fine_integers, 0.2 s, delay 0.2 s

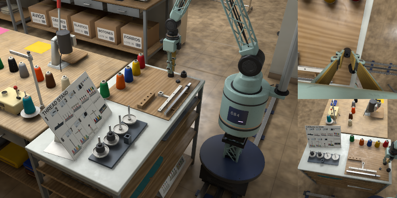R 58 -522 65, 0 0 -100, -100 0 0, 27. Camera 1784 256 1155, -71 -40 -58, -48 88 0
5799,-52236,6497,22212,-22194,-71,2736

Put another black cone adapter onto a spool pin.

5800,-52234,6602,22214,-22190,-68,21
